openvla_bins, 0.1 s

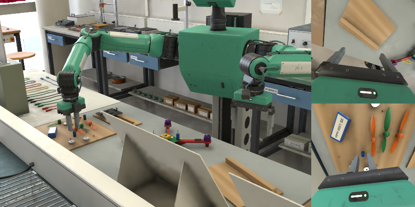R -345 99 1646, 4 94 33, 66 -27 70, 25. L 312 80 1270, 4 94 33, -79 -17 58, 110. Base. Camera 680, -4 -94 -33

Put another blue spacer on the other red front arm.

128 133 130 128 128 128 59 128 128 128 128 128 128 255 128 128 128
